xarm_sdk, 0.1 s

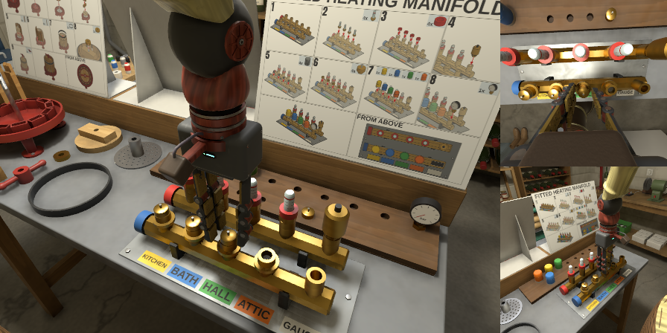R 398 -228 961, 0 0 -100, -27 -96 0, 35. Base. Camera 86 -332 1322, 78 17 -60, 21 -98 -2
arm.set_servo_cartesian([398.0, -228.0, 960.5, 179.8, -0.1, -15.6])
arm.set_gripper_position(223)
base.move(0.0, 0.0, 0.0)

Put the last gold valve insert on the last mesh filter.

arm.set_servo_cartesian([408.7, -236.2, 1000.0, 179.8, -0.2, -15.6])
